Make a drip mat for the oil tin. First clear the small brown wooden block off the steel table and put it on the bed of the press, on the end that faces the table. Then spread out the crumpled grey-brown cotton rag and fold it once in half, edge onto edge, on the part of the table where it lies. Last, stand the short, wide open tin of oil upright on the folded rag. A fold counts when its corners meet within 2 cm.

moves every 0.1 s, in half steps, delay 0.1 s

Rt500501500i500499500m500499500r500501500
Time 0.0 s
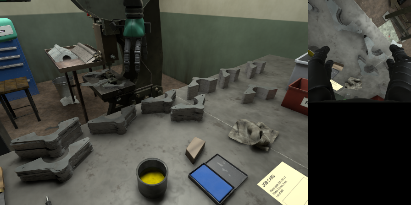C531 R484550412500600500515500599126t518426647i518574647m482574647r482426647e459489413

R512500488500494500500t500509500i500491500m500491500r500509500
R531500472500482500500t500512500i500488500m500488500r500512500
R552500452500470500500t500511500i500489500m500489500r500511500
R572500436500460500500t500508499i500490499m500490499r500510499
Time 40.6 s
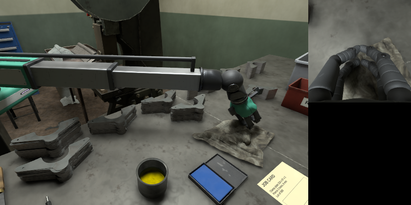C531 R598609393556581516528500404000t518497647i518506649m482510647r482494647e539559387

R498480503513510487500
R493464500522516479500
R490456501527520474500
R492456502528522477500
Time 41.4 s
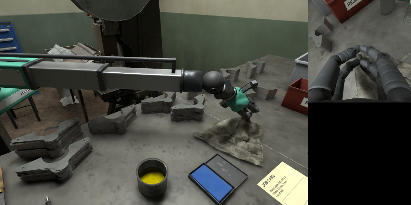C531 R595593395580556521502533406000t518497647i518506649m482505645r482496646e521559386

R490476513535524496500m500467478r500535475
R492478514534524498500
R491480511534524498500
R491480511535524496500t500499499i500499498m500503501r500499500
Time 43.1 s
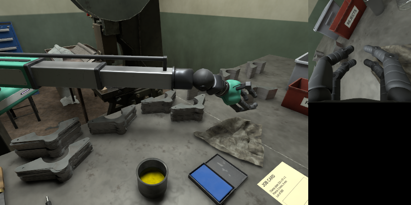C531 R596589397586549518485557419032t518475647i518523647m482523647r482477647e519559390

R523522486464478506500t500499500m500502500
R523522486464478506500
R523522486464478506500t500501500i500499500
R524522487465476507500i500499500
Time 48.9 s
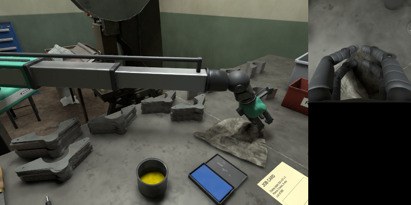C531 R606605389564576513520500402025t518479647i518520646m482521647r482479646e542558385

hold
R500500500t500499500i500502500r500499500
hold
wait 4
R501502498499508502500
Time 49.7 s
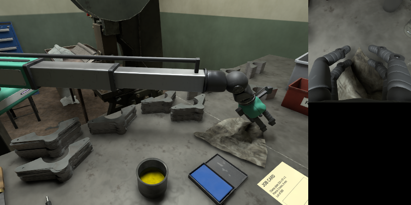C531 R606605389564575513520500402038t518473647i518527647m482527647r482473647e541559385

R500502496501516503500
R501502494501522503500
R502504492500528504500
R504510493499530509500
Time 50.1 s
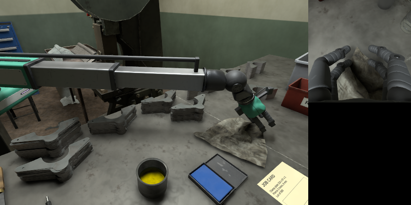C531 R606606388564576504506500400038t518473647i518527647m482527647r482473647e542559389

R504512493499528509500
R502512497501516510500
R501510498501506510500
R501506498
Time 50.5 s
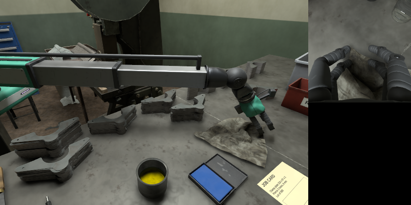C531 R607608386559581495490501400038t518473647i518527647m482527647r482473647e546559392

hold
hold
R500504500
hold
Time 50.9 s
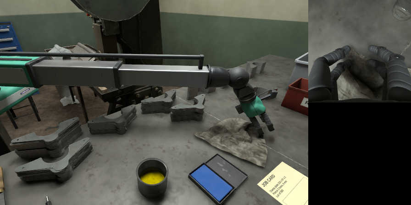C531 R607609386558582494490500401038t518473647i518527647m482527646r482473647e547559393

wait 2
Rt500505500i500495500m500496500r500505500
hold
Rt500505500i500495500
Rt500505500i500495500m500495500r500505500
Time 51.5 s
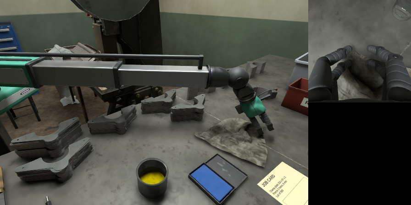C531 R606609386558582494490500401029t518478647i518523647m482526646r482475646e546559393

Rt500505500i500495500r500505500
Rt500505500i500495500
Rt500505500i500495500m500495500r500505500
Rt500505500i500495500r500505500
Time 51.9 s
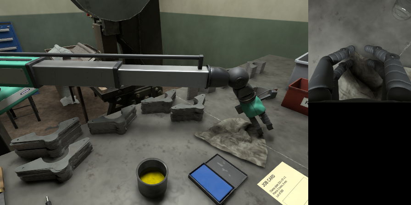C531 R606609386558582494490500401017t518484647i518517647m482524646r482479646e546559393

Rt500505500i500495500
Rt500505500i500495500m500495500r500504500
Rt500505500i500495500r500504500
Rt500505500i500495500r500504500
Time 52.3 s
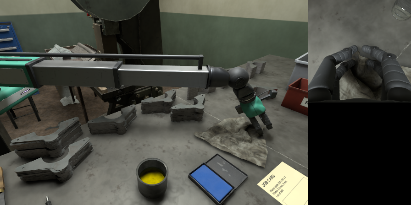C531 R606609386557582494490500401005t518491647i518511647m482522646r482483646e546559393

Rt500505500i500495500m500495500r500504500
Rt500505500i500495500r500504500
R502502504502498501500t500505500i500495500m500500501r500504501
Rt500506499i500494499m500501500r500504500
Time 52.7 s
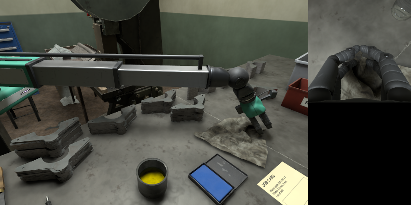C531 R606609386557582494490499400000t518495647i518508648m482522647r482488646e547559393

Rt500505499i500492499m500499500r500504500
R502504501m500499500r500505500
Rm500499500
Rm500500501r500504500
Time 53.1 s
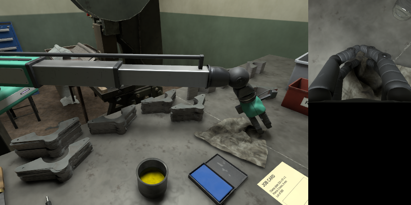C531 R606609386557582494490499400000t518495648i518507649m482523646r482493646e547559393

Rm500500501r500504500
Rm500500501r500504500
Rm500500501r500504500
R502502501i500493497m500499500r500502500
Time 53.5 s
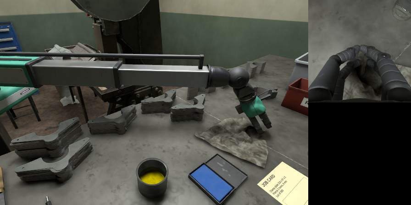C531 R606609386557582494490499400000t518495648i518507649m482523647r482498646e547559393

Rt500511495i500484492m500490497r500508496
Rt500520490i500472484m500477492r500519489
Rt500528483i500461473m500467484r500528480
R500500500501500498500t500529481i500459470m500468483r500528479
hold
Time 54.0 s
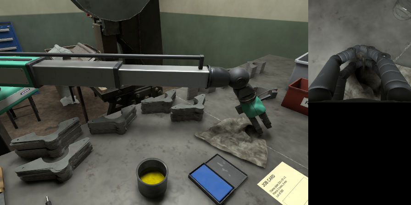C531 R607609386557582494490500400000t518497648i518506649m482518645r482502644e546559392

Ri500459471m500468484
hold
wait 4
R501490498500500493500
R502480497498500485500
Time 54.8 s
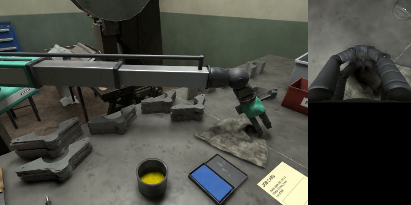C531 R607609386558581494490500400000t518497647i518506649m482517645r482502644e545559392

R504468493497502477500
R510462487498502473500
R519468481499502478500
R527480474498504487500
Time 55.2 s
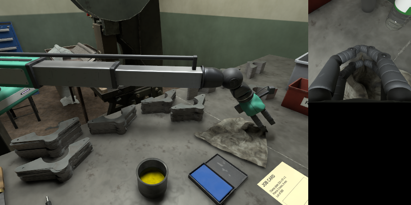C531 R609602384571570492489500401000t518497647i518506649m482517645r482502644e540559391

R534490471499506495500
R534498471500508500500
R536508472501506505500
R532516475501504510500
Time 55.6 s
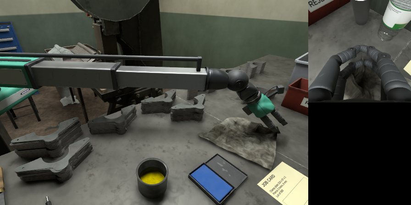C531 R616600377573567489484500401000t518497647i518506649m482517645r482502644e548559387

R523518481502502513500
R513516489502500513500
hold
R501502498
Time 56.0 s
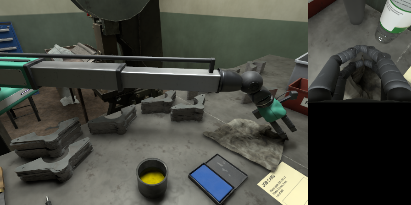C531 R620604374567573489483500401000t518497647i518506649m482517645r482502644e554559384

hold
R500500500
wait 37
Rt500523485i500463475m500471486r500523483
Rt500506493i500483488m500485494r500505494
Rt500487499i500509497m500501501r500482502
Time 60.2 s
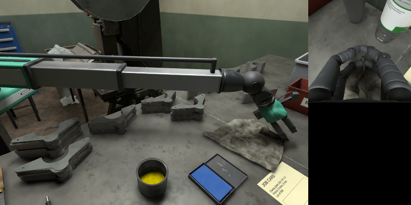C531 R620604374567574489484500401000t518497647i518506648m482517645r482501644e554559384

Rt500483499i500519499m500508502r500474503
Rt500482501m500512503r500473504
Ri500513501m500508502r500485502
Rr500495500
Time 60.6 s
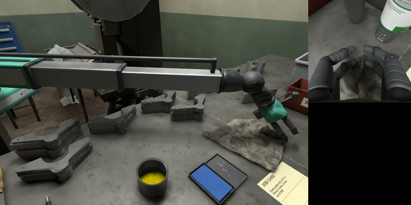C531 R620604374567574489484500401028t518478646i518522647m482524647r482476647e554559384

hold
Rr500501500
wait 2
R497484501499500490500t500497500i500503500m500503500r500497500
R492468505496500479500
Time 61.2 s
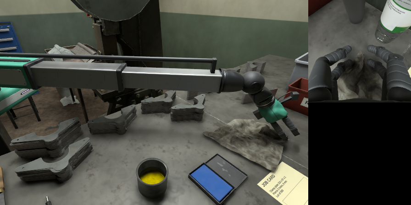C531 R620604374568573489484500401034t518475647i518525647m482525647r482475647e553559384

R473458521497494475500r500498500
R454458540497486475500
R437470557499480483500
R430490569500476493500
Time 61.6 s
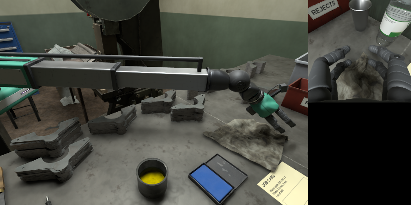C531 R613595380580559493491500400039t518472647i518527647m482528647r482472647e537558389

R429500574500474500500
R431506570501476503500
R455516547499484509500
R482524522499492513500
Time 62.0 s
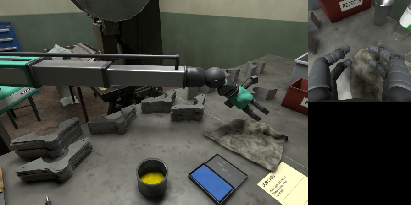C531 R598595396580560507508500400039t518472647i518528647m482528647r482472647e524558395

R499518506499496509500
hold
R498502499
hold
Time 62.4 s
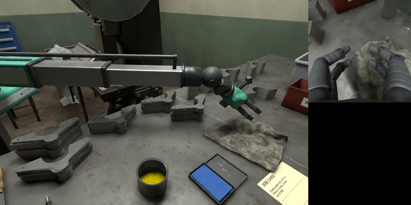C531 R597598398576564508511500401039t518472647i518528647m482528647r482472647e525559395

R501502498501500503500
R502512497499500509500
R503524495498500515500
R508534495497500524500
R507540497497500528500
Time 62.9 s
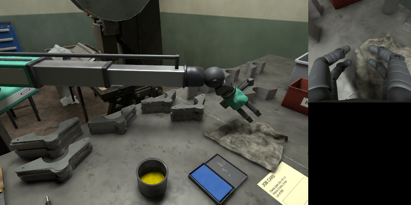C531 R597602397571570508511500401039t518472647i518528647m482528647r482472647e530559395

R505530499497500524500
R503518499498500515500
hold
hold
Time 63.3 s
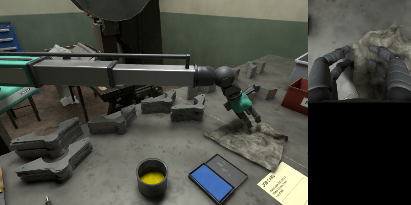C531 R598608396559580506511500401039t518472647i518528647m482528647r482472647e536558395

hold
Rt500505500i500496500m500495500r500504500
Ri500495500m500494500r500505500
Rt500505500i500495500m500494500r500505500
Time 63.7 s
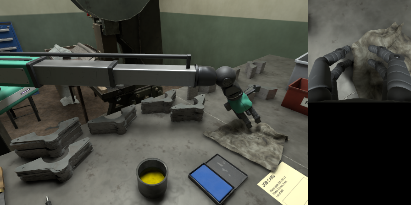C531 R598608396559580506511500401033t518476647i518525647m482525647r482475647e536558395

Rt500505500i500495500m500494500r500505500
Rt500505500i500495500m500494500r500505500
Rt500505500i500495500m500494500r500505500
Rt500505500i500495500m500494500r500505500
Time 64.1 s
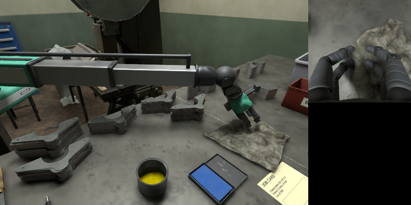C531 R598608396559580506511500401021t518482647i518519647m482518647r482481647e536558395

Rt500505500i500495500m500494500r500505500
Rt500505500i500495500m500494499r500505500
Rt500505500i500495500m500493499r500505500
Rt500505500i500495500m500494500r500505500
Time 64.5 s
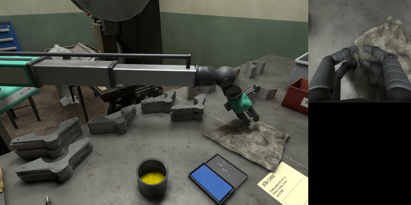C531 R598608396559580506511500401009t518488647i518513647m482511647r482486647e536558395

Rt500505500i500495500m500495500r500505500
Rt500505500i500495500m500495500r500505500
Rt500505500i500495500m500494500r500506500
Rt500505500i500495500m500494500r500506500
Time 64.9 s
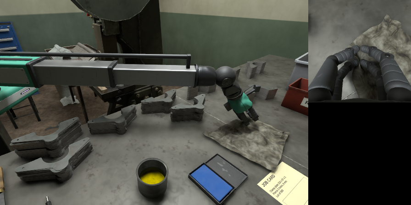C531 R598608396559580506511500401000t518494647i518508647m482507648r482490648e536558395

Rt500506500i500494500m500493499r500507499
Ri500493499r500509498
Rt500504498i500495498m500493497r500507497
Rt500511494i500484492m500483492r500517492
Rt500519489i500472484m500471483r500529484
Rt500527483i500462474m500460472r500540473
Rt500528482i500461472m500459470r500542471
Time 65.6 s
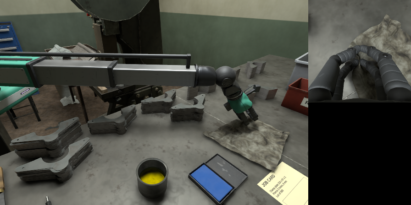C531 R598608396559580506511500401000t518498647i518507648m482506648r482491648e536558395

Ri500461473m500459471
R500500500501502498500r500541472
R499494502504504493500
R497486501507508488500
R494476499513512482500
R493468500517514480500
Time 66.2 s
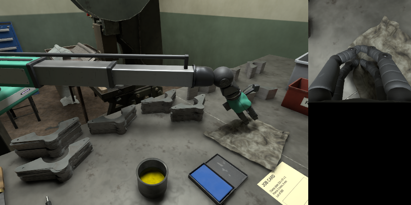C531 R597606397565576507506503400000t518498647i518507648m482505648r482491648e532559395

R493466503519516481500
R493470503520516482500
R493474503521518485500
R495480504523518489500
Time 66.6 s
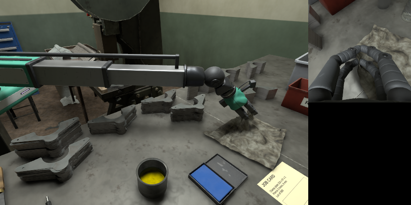C531 R596599397576565509496518402000t518498647i518507648m482505648r482491648e524559395

R496482507526518492500
R496484507525518494500
R495486509525518494500
R496488507525518497500
